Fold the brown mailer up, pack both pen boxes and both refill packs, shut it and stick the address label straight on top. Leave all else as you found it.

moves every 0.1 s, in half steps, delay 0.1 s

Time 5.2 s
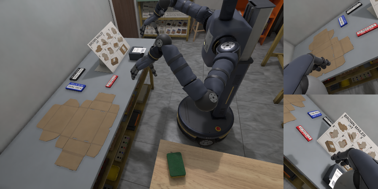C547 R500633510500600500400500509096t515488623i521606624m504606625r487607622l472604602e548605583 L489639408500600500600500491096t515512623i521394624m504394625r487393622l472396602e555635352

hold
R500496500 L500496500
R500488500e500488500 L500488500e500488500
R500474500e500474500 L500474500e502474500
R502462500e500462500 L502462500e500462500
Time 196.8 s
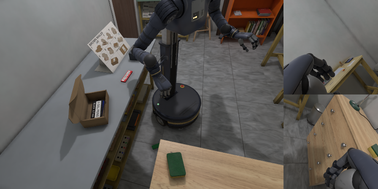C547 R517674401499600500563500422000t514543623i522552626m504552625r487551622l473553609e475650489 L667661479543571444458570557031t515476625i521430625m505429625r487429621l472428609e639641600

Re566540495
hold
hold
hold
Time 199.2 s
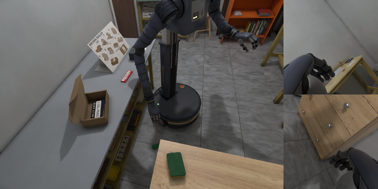C547 R500759420500600500533500406075t515501624i521592626m504592626r487592622l472594608e477650491 L667661479543571444458570557031t515476625i521430625m505429625r487429621l472428609e639641601

R523500458
R548500415
R558500397
R558500401
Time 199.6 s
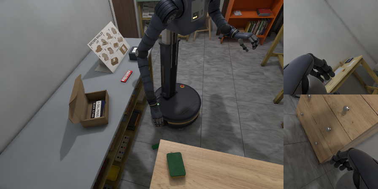C547 R506759409500600500533500406076t515501624i521592626m504592626r487592622l472594608e483655488 L667661479543571444458570557031t515476625i521430625m505429625r487429621l472428609e639641601

R558498403
R556498403
R556498401
R552498407e561514423
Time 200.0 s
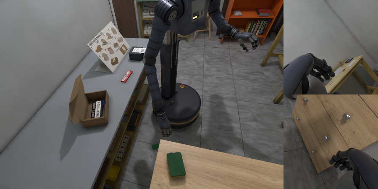C547 R519759388500600501533500406076t515501624i521592626m504592626r487592622l472594608e496662474 L667661479543571444458570557031t515476625i521430625m505429625r487429621l472428609e639641601

R533498443e543506453
Re516502484
hold
hold
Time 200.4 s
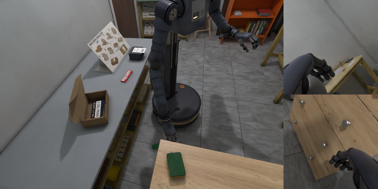C547 R524759378500600501533501406076t515501624i521592626m504592626r487592622l472594608e504664463 L667661479543571444458570557031t515476625i521430625m505429625r487429621l472428609e639641600

hold
hold
R500502500 L500502500
R500506500e500506500 L500506500e500506500
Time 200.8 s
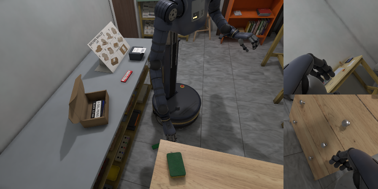C547 R524759378500600500533500406076t515501624i521592626m504592626r487592622l472594608e504664463 L667662479543571444458570557031t515476625i521430625m505429625r487429621l472428609e639641601

R500512500e500514500 L500512500e502514500
R500520500e500520502 L500518500e502520500
R500526500e500526502 L500524500e500526500
R500530500e500532500 L500532500e500532500
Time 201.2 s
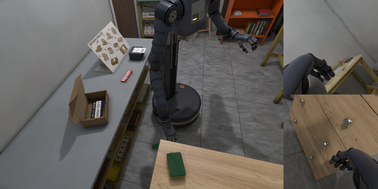C547 R524763378500600500533500406076t515501624i521592626m504592626r487592622l472594608e504667462 L667665479543571444458570557031t515476625i521430625m505429625r487429621l472428609e639643600

R500536500e500536500 L500538500e500538500
R500544500e500540498 L500542500e498540500
R500548500e500540494 L500548500e496544500
R500548500e500540494 L500548500e494544500
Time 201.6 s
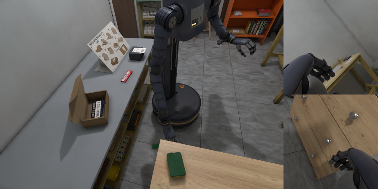C547 R524772378500600500533500406076t515501624i521592626m504592626r487592622l472594608e504674462 L667674479543571444458570557031t515476625i521430625m505429625r487429621l472428609e639651600

R500544498e500540496 L500544500e496542500
R500544500e500540498 L500542500e500542500
R500542500e500542502 L500542500e500540500
R500540500e500542502 L500540500e502540500
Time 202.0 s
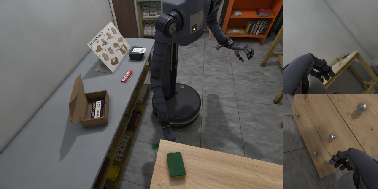C547 R524783377500600500533500406076t515501624i521592626m504592626r487592622l472594608e504686461 L667685479543571444458570557031t515476625i521430625m505429625r487429621l472428609e638663600

R500540500e500542502 L500540500e500540500
R500542502e500542502 L500542500e500542500
R500542500e500542500 L500544500e500542500
R500540500e498542502 L500540500e500540500
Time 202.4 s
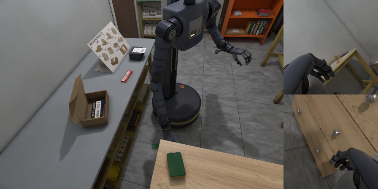C547 R525791378500600500533500406076t515501624i521592626m504592626r487592622l472594608e504692461 L667693479543571444458570557031t515476625i521430625m505429625r487429621l472428609e638670600

R500542500e500542500 L500540500e500540500
R498542500e500542502 L500540500e500540500
R500542500e500542500 L500544500e500542500
R500540500e498542502 L500542500e500542500
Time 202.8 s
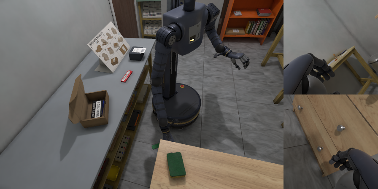C547 R524801378500600500533500406076t515501624i521592626m504592626r487592622l472594608e504704461 L667703479543571444458570557031t515476625i521430625m505429625r487429621l472428609e638682600

R500540500e500542502 L500540500e502540500
R500542500e500540500 L500542500e500540500
R500542500e500540498 L500542500e498540500
R500540500e500540500 L500540500e498540500
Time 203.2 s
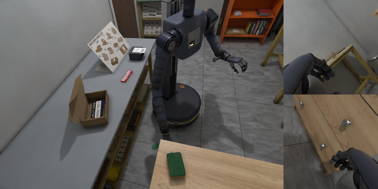C547 R524809378500600500533500406076t515501624i521592626m504592626r487592622l472594608e504711461 L667711479543571444458570557031t515476625i521430625m505429625r487429621l472428609e638688600

R500540500e500540502 L500538500e500540500
R500540500e500542502 L500538500e502540500
R500538500e500542504 L500538500e502540500
R500540500e500542500 L500542500e500540500
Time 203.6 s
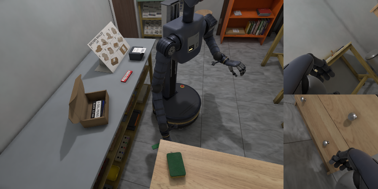C547 R524819377500600500533500406076t515501624i521592626m504592626r487592622l472594608e504722461 L667721479543571444458570557031t515476625i521430625m505429625r487429621l472428609e638699600

R500542500e500540500 L500542500e500540500
R500542500e500540498 L500542500e498540500
R500540500e500540500 L500540500e500540500
R500538500e498540504 L500538502e502540500
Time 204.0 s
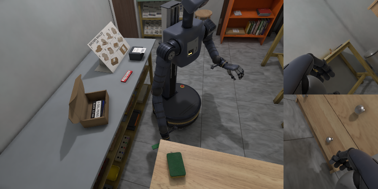C547 R524827378500600500533500406076t515501624i521592626m504592626r487592622l472594608e504729461 L667729479543571444458570557031t515476625i521430625m505429625r487429621l472428609e638706600

R500542500e500542500 L500542500e500542500
R500544500e500542500 L500544500e498542500
R500540500e500542502 L500540500e500542500
R500540500e500542502 L500540500e500540500
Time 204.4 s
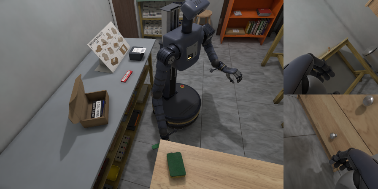C547 R524837377500600500533500406076t515501624i521592626m504592626r487592622l472594608e504740461 L667739479543571444458570557031t515476625i521430625m505429625r487429621l472428609e638718600

R500540500e500540502 L500540500e502540500
R500540500e500540502 L500540500e502540500
R500542500e500540500 L500540500e500540500
R500542500e500540500 L500542500e498542500
